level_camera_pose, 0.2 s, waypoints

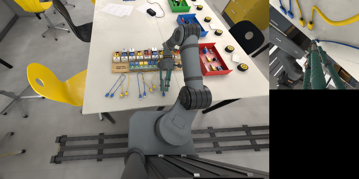R 210 660 337, -7 50 -86, 3 86 50, 30. Base. Head 0 63. Camera 699, 0 89 45, 100 0 0
R553665334493550414503586550030 B500500500 E500500

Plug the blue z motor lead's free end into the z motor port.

R553667332493550414503587550030
